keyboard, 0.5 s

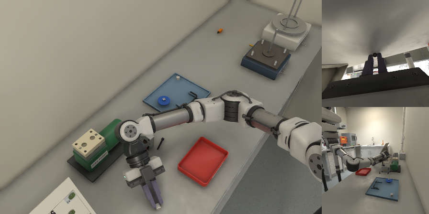R 7 847 374, 39 64 -66, 87 -1 50, 13. Base. Camera 866, 2 75 66, 100 -3 0

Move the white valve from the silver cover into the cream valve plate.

> d1 r9 s1 i9 j5 x13
